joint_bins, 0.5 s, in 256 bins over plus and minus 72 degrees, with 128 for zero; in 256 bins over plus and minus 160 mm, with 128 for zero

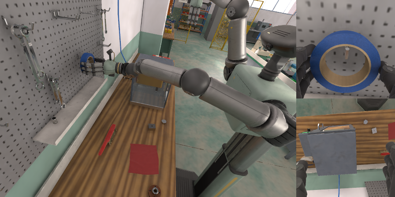R joints 159 -2 128 66 -57 112 -15, 396 -504 807, 0 0 -100, 0 100 0, 126, tips 0 -75 145, 23 74 147, 0 74 147, -23 74 147. L joints 108 -3 -126 54 -26 -41 -124, 911 -14 580, 100 1 -5, 1 -100 -1, 106, tips 0 62 146, 23 -56 147, 0 -61 146, -23 -57 147. Torso joints 945. Camera 549 658 935, 3 -80 -60, -98 -14 15

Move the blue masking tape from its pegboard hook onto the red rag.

128 128 128 128 128 128 128 255 128 128 128 128 128 128 128 128 128 128 128 128 137 137 135 153 115 117 136 184 128 128 128 128 128 128 128 128 128 128 128 128 128
